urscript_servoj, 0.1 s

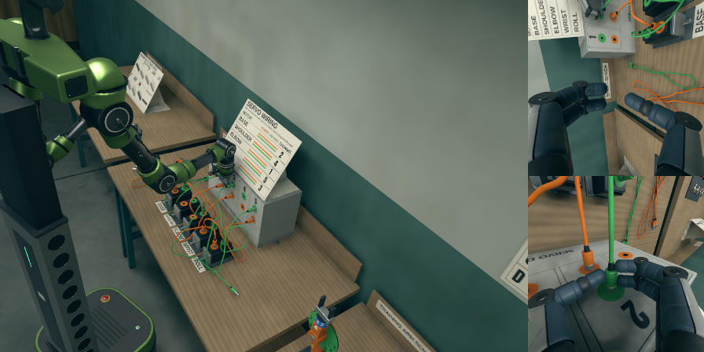R joints 6 22 74 -2 -88 -79, 655 -195 196, 28 59 -76, 14 76 64, 11, tips 0 -21 128, 12 7 129, -12 7 130. L joints 6 -15 130 15 -99 -40, 474 147 313, 69 -54 -48, -37 30 -88, 21, tips 0 19 129, 12 -19 130, -12 -19 130. Torso joints 824. Base. Camera -548 -1201 1359, 69 42 -59, 59 -80 11
servoj([0.0983, 0.3870, 1.2897, -0.0266, -1.5403, -1.3791]) # right
rq_move(232) # right
set_thumb([0.000, -0.021, 0.128]) # right
set_index([0.012, 0.007, 0.129]) # right
set_middle([-0.012, 0.007, 0.130]) # right
servoj([0.0981, -0.2637, 2.2675, 0.2535, -1.7211, -0.6962]) # left
rq_move(212) # left
set_thumb([0.000, 0.019, 0.129]) # left
set_index([0.012, -0.019, 0.130]) # left
set_middle([-0.012, -0.019, 0.130]) # left
set_torso([0.824])
set_base([0.000, 0.000, 0.0000])

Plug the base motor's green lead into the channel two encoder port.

servoj([0.1119, 0.3729, 1.3372, -0.0238, -1.5748, -1.3920]) # right
rq_move(220) # right
set_thumb([0.000, -0.025, 0.128]) # right
set_index([0.012, 0.011, 0.129]) # right
set_middle([-0.012, 0.011, 0.130]) # right
servoj([0.0682, -0.1700, 2.1768, 0.1298, -1.7451, -0.9636]) # left
rq_move(228) # left
set_thumb([0.000, 0.020, 0.130]) # left
set_index([0.012, -0.019, 0.131]) # left
set_middle([-0.012, -0.019, 0.131]) # left
